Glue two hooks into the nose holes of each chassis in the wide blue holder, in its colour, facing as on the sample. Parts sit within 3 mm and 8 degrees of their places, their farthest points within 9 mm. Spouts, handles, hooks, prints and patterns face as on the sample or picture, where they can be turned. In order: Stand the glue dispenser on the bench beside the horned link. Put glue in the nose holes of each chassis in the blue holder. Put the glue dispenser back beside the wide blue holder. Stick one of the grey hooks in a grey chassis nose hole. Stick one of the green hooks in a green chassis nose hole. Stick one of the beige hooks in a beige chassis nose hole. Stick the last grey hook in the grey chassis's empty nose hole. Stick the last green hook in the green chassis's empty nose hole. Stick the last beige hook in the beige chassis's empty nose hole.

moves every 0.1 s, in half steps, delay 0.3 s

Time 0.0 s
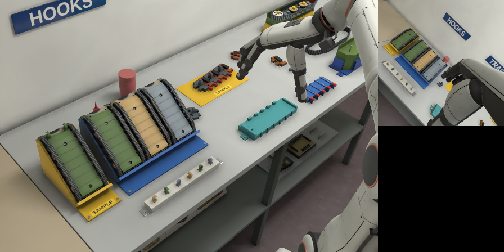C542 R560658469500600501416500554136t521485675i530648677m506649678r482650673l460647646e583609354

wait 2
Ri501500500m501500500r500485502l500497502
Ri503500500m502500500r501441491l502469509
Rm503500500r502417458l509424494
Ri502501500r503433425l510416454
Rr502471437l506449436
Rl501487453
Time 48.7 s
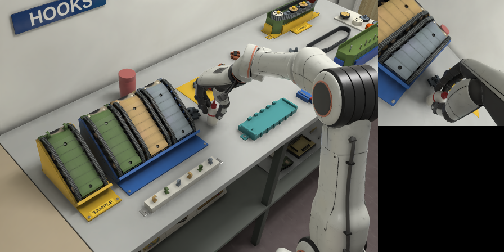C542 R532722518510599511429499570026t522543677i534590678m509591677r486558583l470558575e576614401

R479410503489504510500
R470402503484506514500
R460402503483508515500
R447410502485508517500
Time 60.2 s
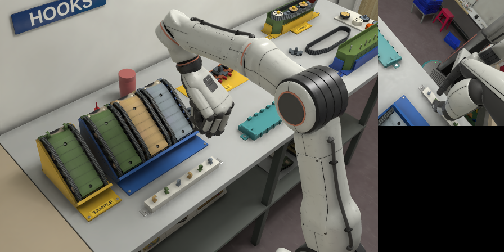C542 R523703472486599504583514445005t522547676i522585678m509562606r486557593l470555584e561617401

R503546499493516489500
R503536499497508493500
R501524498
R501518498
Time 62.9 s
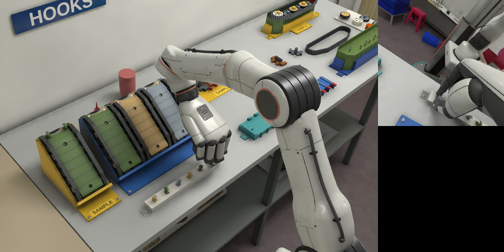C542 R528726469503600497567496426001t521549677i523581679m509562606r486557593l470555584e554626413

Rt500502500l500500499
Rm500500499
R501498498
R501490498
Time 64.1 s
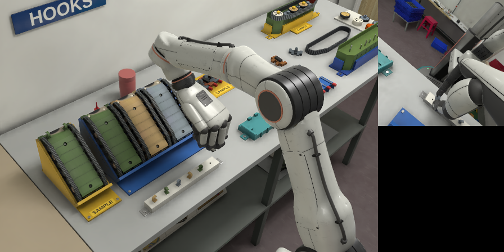C542 R525713474501600499585498447001t521548677i523580678m509562603r486557592l470556583e553624410

R478476536502430504500
R478476536502430504500
R478476536502432504500
R478474536501430506500
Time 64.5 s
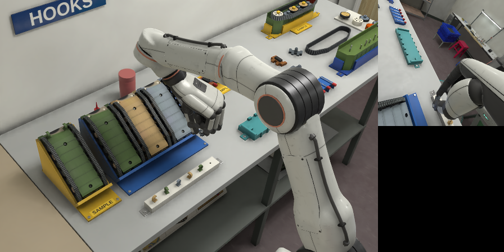C542 R520708481500600499600500491001t521548677i523580678m509562603r486557592l470555583e553622405

R477474537501430506500
R477476537501430506500
R478476536500430504500m500500499
R478476536499430506500
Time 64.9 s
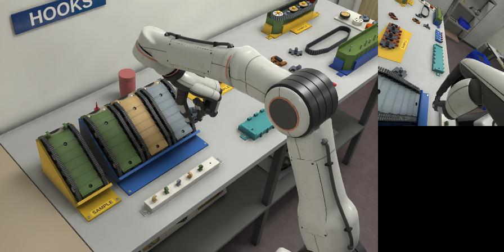C542 R515703489498600498591503542001t521548677i523580678m509562603r486557592l470555583e556618399

R477474537499430506500
R477476537500430504500
R477476537500432504500
R477476537499430506500
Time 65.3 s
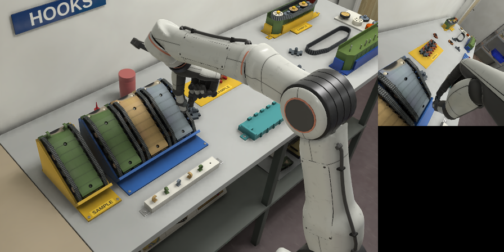C542 R509697498498600494552506585002t521548677i523580678m509562603r486557592l470556583e563614394

R477474537499430506500
R477478537500434504500
R477480537500436504500
R475486536498438503500
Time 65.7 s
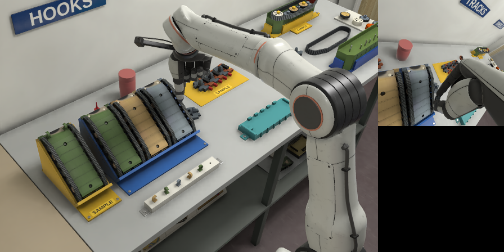C542 R504693506501600491503509600001t521548677i523580678m509562603r486557592l470556583e566614395

R474488538498438503500
R466500543498444503500
R459512547498454503500
R461518544498470503500
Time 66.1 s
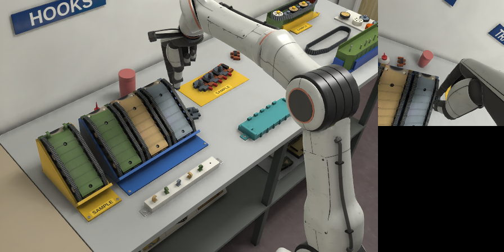C542 R499689514507599490456512589001t521548677i523580678m509562603r486557592l470555583e564618404

R471518531
R484510518
hold
hold
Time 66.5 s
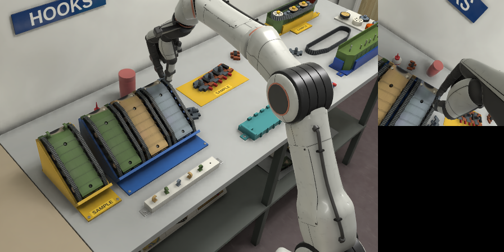C542 R491692523509599490436513576001t521548677i523580678m509562603r486557592l470555583e559626417

R501500498
R501500498502500501500
hold
hold
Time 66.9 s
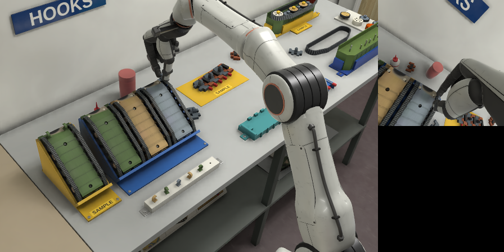C542 R490693524508599491436512576001t521548677i523580678m509562603r486557592l470555583e558627418

hold
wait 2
R497502498501506503500
R494506499501514503500
R494508499502514501500
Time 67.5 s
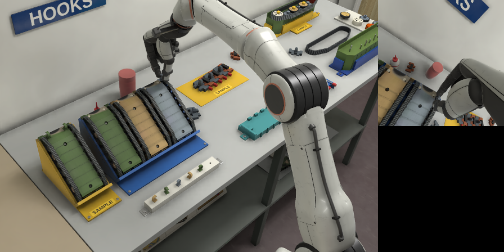C542 R490693524508599491436512576001t521548677i523580678m509562603r486557592l470555583e559626417

R495508497502510501500
R497506498500506500500
R499504497
R501502498
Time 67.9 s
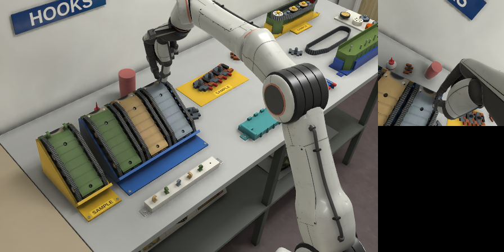C542 R488695524505599491443510582001t521548677i523580678m509562603r486557592l470555583e558626416

hold
hold
hold
Rt500501500
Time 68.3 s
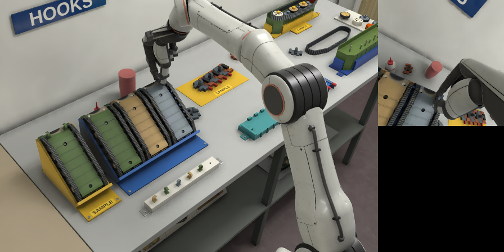C542 R488696524505599491444511582001t521548677i523580678m509562603r486557592l470555583e558626416

Rt500499500i500501500
Rt500498500i500502500
Rt500498500i500503500
Rt500498500
Rt501500500i499504500m500500501r500500501l500500501
Rt500501500m500500502r500500502
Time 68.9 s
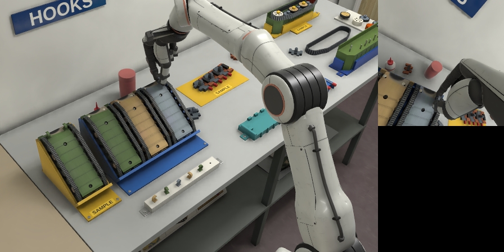C542 R488696524505599491444511582003t521547677i523581678m509562603r486557592l470555583e558626416

hold
hold
R500498500m500499501l501500501
R499496502
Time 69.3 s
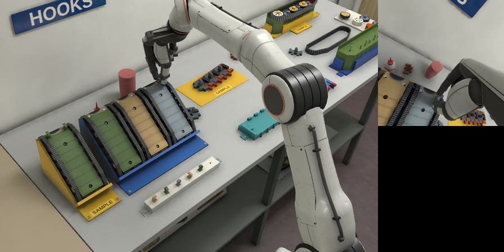C542 R488696524505599491444511582006t521547677i522585678m509562604r486557593l469555584e558626416

hold
hold
R502496497
hold
hold
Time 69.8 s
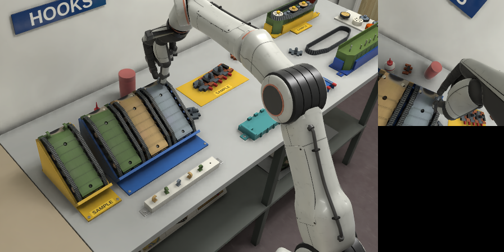C542 R488696525505599491444511582005t521547677i522585678m509562606r486557594l470555585e558626417

hold
R501484498
R503468495
R515456483502496501500
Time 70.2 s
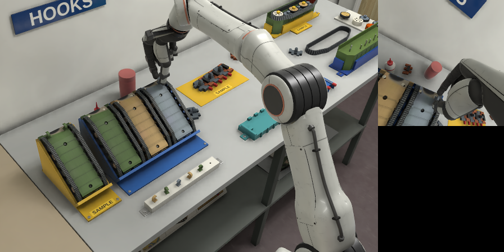C542 R488696524505599491444511582005t521547677i522585678m509562606r486557594l470555585e558626416

R530456467502490501500
R547474447502472501500
R558500430501452503500
R558520423501442503500
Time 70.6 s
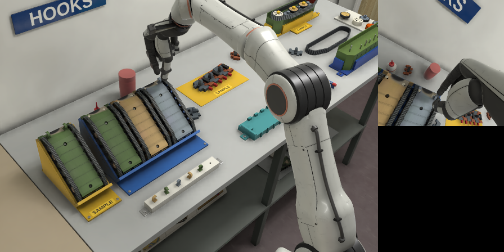C542 R491688521505600492441510580005t521547677i522585678m509562606r486557594l470555585e561623412

R551528421501438503500
R545536420500436504500
R544540419500434504500
R539542418498434503500
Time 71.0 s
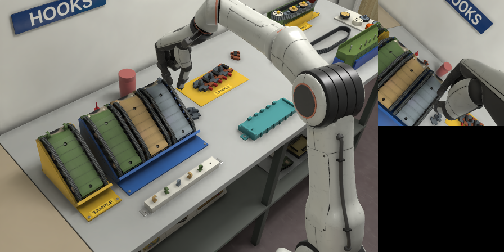C542 R503691506507600497415507551005t521547677i522585678m509562606r486557594l470555585e570615402

R539544416497432505500
R539544418495434504500
R539544418495434504500
R539544418495436504500
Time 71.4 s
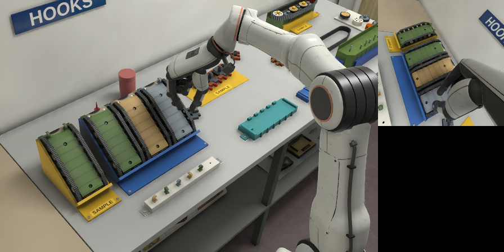C542 R510699491505600502401504511005t521547677i522585678m509562606r486557594l470555585e574613397

R538544420493438503500
R533546429494454501500
R528548440496472500500
R516542463494488499500
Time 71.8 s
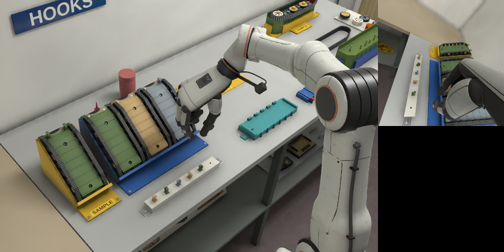C542 R519710472500600503409501458005t521547677i522585678m509562606r486557594l470555585e576613396

R507532485
R502520497
hold
hold
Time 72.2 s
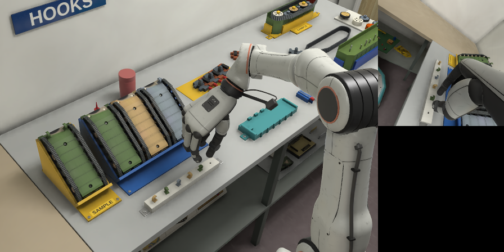C542 R523718463499600501416500446005t521547677i522585678m509562606r486557594l470555585e576612395

hold
R498508496
R493516493
R493520493
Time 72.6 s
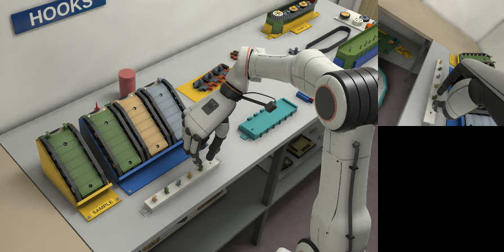C542 R523720463500600500415500447005t521547677i522585678m509562606r486557594l470555585e576613397

R496520495
R499518497
R499514497502500501500
hold
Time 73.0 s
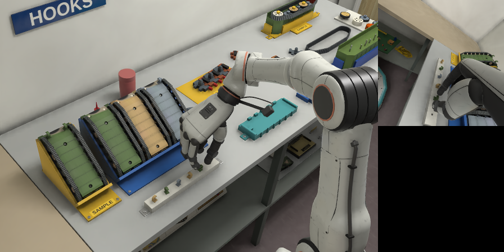C542 R522724462500600500415500447005t521547677i522585678m509562606r486557594l470555585e575613398

hold
hold
Rt500506500i500496501
hold
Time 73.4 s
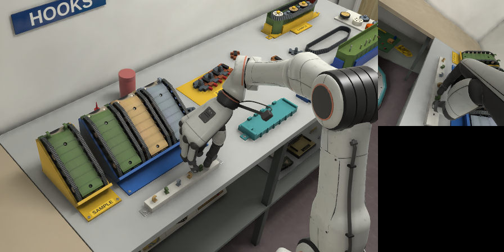C542 R522726462500600501415500447005t521547677i522585678m509562606r486557594l470555585e575613398

Rt500506500i501494500
Rt500502499
Rm500500499r499500499l500500499
Ri500497499m500500498l500500498
